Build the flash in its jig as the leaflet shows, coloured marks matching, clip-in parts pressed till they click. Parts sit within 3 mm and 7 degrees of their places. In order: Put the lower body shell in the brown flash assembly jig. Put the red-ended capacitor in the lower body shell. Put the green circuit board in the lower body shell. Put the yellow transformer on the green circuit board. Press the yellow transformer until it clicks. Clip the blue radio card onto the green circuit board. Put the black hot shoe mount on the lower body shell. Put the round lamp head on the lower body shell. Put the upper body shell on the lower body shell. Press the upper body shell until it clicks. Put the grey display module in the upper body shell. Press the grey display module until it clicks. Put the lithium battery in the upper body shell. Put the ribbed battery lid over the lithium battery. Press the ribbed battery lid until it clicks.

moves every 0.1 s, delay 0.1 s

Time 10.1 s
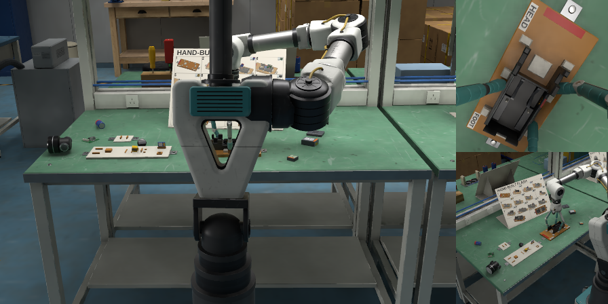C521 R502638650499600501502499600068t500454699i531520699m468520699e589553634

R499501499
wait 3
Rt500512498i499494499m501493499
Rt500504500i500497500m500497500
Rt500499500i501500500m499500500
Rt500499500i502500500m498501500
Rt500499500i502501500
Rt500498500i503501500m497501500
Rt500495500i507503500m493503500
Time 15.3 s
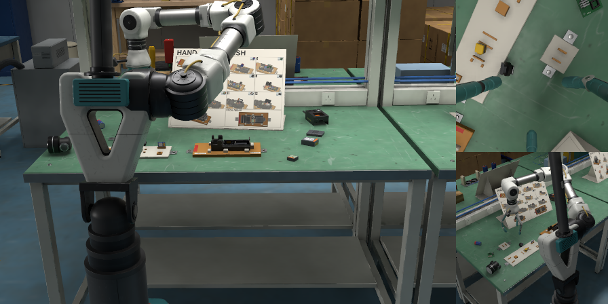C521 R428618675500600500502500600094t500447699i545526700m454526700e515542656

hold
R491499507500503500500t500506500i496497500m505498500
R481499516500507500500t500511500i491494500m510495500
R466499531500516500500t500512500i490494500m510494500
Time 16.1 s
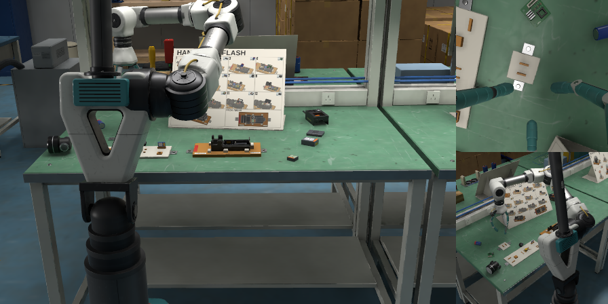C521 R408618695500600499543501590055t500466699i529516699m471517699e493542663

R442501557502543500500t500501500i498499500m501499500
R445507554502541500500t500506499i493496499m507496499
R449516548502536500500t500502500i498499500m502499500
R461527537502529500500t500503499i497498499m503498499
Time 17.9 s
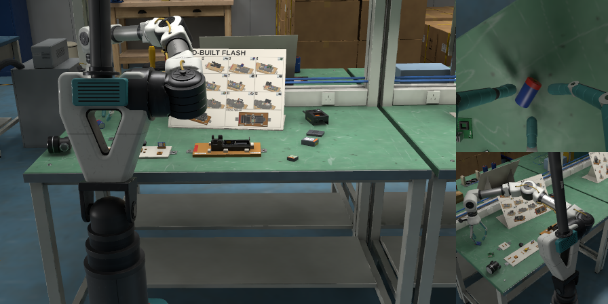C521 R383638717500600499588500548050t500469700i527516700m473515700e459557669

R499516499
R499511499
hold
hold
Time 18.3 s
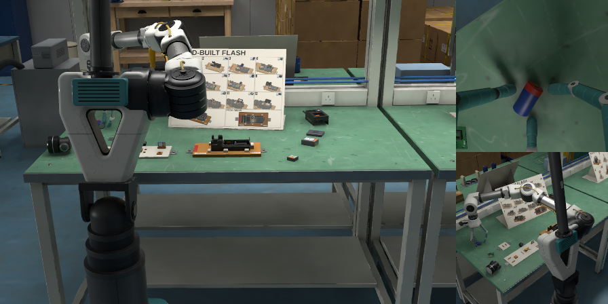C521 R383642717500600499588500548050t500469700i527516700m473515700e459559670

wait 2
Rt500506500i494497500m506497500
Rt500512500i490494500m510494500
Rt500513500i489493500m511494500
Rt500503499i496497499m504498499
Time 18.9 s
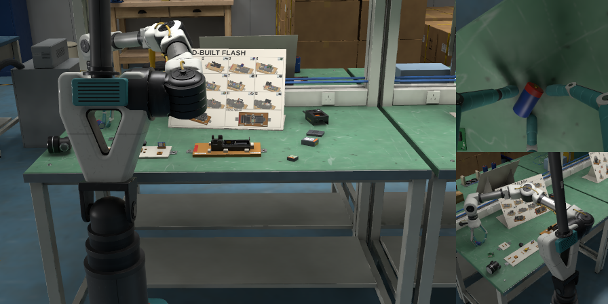C521 R383642717500600499588500548032t500478700i519512700m481512700e459559670

Rt500505497i494495497m506496497
Ri495496497
R500493499t500508498i494496498m506495498
R500482498t500508499i496496499m504495499
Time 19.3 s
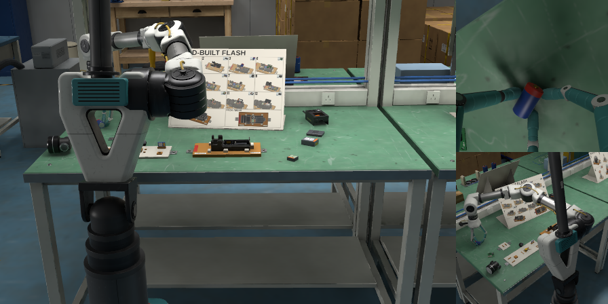C521 R383642717500600499588500548028t500478699i516511698m485511698e459559670

R503464496
R509445492501502500500i498494499m501495499
R522439484500504500500e525462491
R541444473500506500500
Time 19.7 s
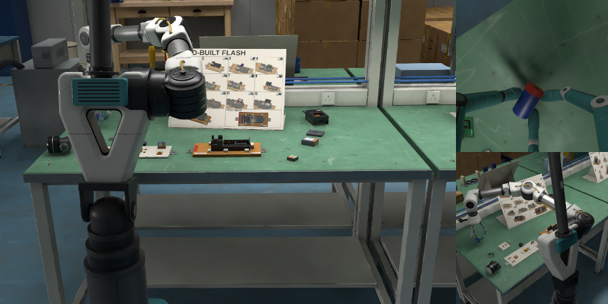C521 R384630716500600500588500547026t500478700i514511698m486511698e463550668

R557462462499507500500i499494499
R568479456499508500500
R572491452499509500500
R574497451499510500500i500494499m500495500e582488474
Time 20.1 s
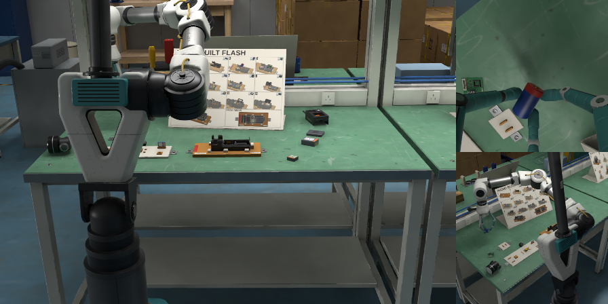C521 R403618705499600500592500540026t500478700i515510698m486510698e487540663

R574499450499510499500e579490469
R574500451499511499500e577494464
R573500451499511499500e573496459
R573500450499511499500m499494499
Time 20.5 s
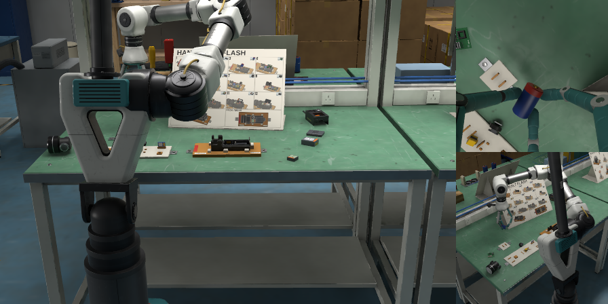C521 R429617690499600501596500529026t500478700i515510698m486510699e514536653

R573501451499511499500
R573500451499511500500
R573500451498510500500e566517439
R573500451498510499500e563522434
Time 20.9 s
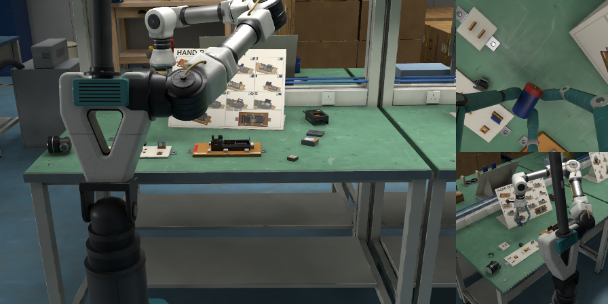C521 R454618675499600501599501516026t500478700i515510698m486510699e539539635

R573499451499510499500e557526428
R573499451499509499500e555536423
R571500452499508499500e549543421
R567503455499507499500e540547423
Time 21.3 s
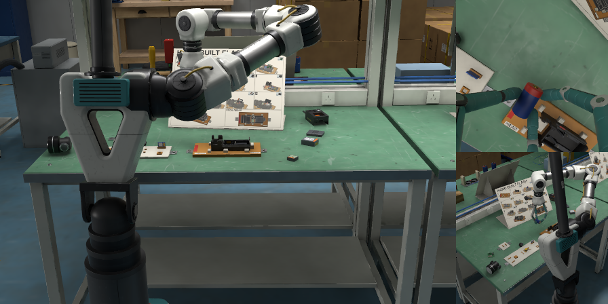C521 R480618660499600501600501506026t500477700i515510698m486510699e559549611

R558510460499506499500
R548517468499505499500
R534523476
R521525486
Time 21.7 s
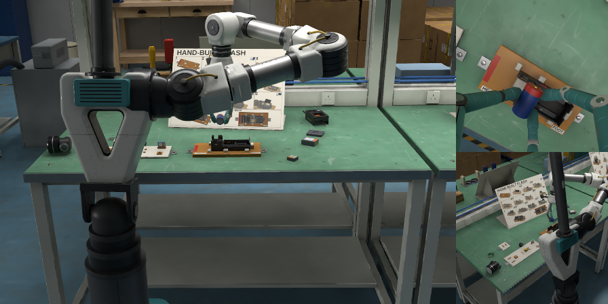C521 R501623648498600500600502498026t500477700i515510698m486510699e568565591

R509520493499501499500
R503511497
hold
R499500499
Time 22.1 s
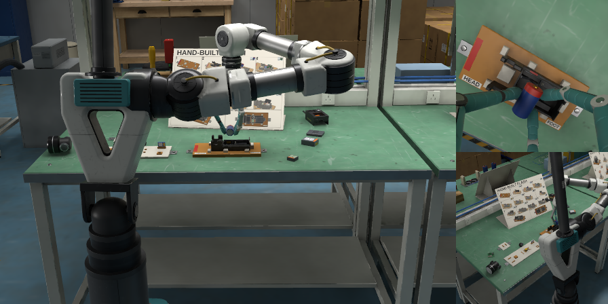C521 R504628646499600499600501497026t500477700i515510698m486510699e569569588

hold
hold
R496501501501500499500
R494504501
R493508502502500499500
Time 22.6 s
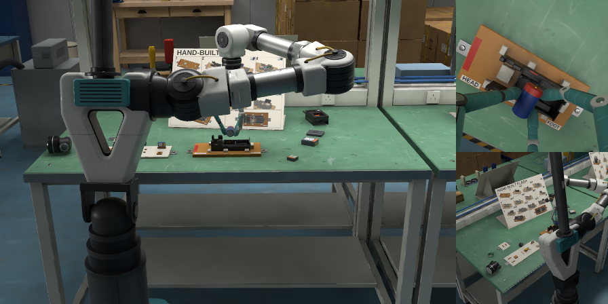C521 R504629646500600500600500497026t500477700i515510698m486510699e569568588

R494510501503499500500
R496511500
R498510499502500500500
R499509499
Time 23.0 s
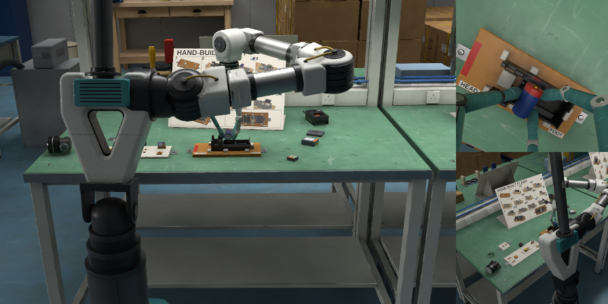C521 R502632647500600502600500498026t500477700i515510698m486510699e569570588

R499508499
R499506499
R499504499
hold
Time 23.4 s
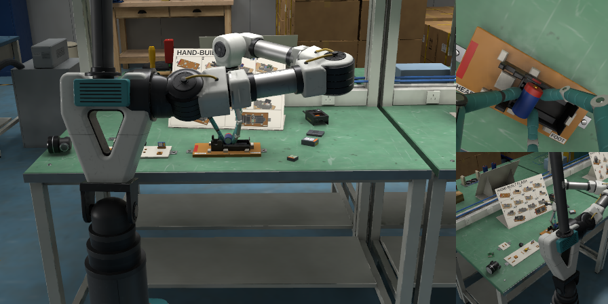C521 R502635647500600503600500498026t500477700i515510698m486510699e570570588

hold
hold
Rt500504499i500497500m500497500
Rt500499500i500500501m500500501
Ri501500500m499501500
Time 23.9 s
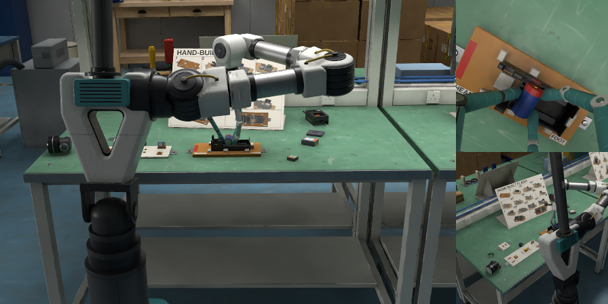C521 R502636647500600503600500498026t500477700i515510699m486510698e570570588

Rt500499500i502501500m498501500
Rt500499500m497501500
Rt500498500i503501500m496502501
Rt500494500i507503500m489505501
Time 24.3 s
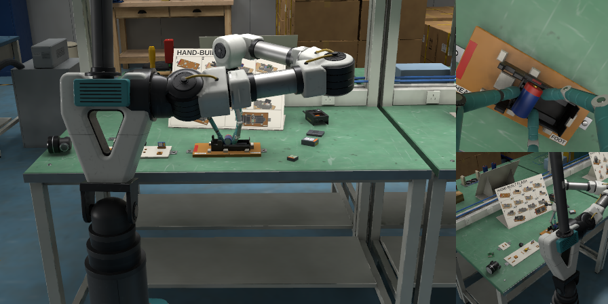C521 R502636647500600503600500498031t500474700i517511699m485511698e570570588

Ri509504500m487506501
Rt500498500i510504501m492503501
Ri510504502m492502502
R499494500i510503502m492502502
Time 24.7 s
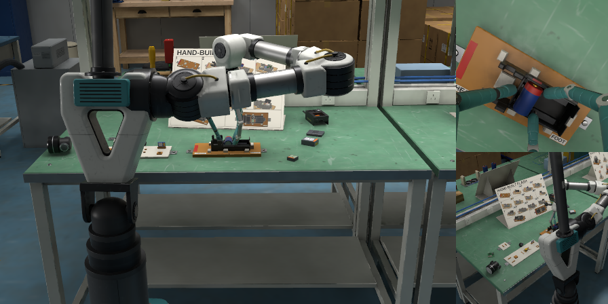C521 R502636647500600503600500498041t500470700i520513698m479514698e570570588

R498484500i511504502m491502502
R489469503500501500500m491502502
R476453507500502500500i499499500m498501500e493469524
R457451513500504500500i495498500m503499500e486453542
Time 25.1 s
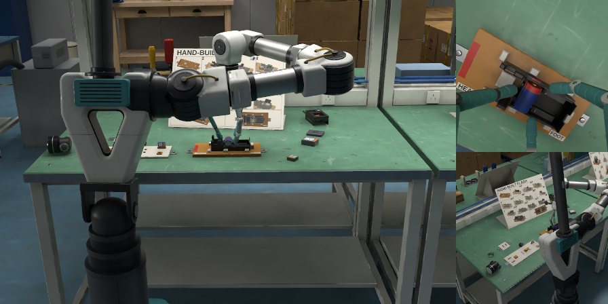C521 R500628648500600503600500497053t500470700i531517700m470516700e569566591

R439462519500506500500e476443558
R425478522499508500500m503499500e465441570
R418490524499510500500e457445574
R416496525499511501500e449453573
